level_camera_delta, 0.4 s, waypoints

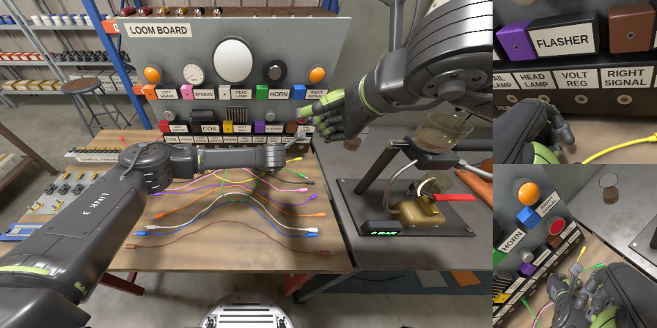R 112 212 317, -74 57 35, 66 56 50, 11, tips 18 28 106, 17 65 107, 6 44 74, -10 40 66, -21 39 60. L 103 509 472, 36 92 18, 47 -1 -88, 12, tips 17 -28 106, 17 -65 107, 7 -44 74, -10 -40 66, -21 -39 60. Base. Head 0 47. Camera 529, 0 73 68, 100 0 0

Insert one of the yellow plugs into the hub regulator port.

R500500500500500500501t500500500i500500500m500500500r500500500l500500501 L507502504500493500491t501495500i501505499m500500500r500499499l501500499 B500500500 E501500
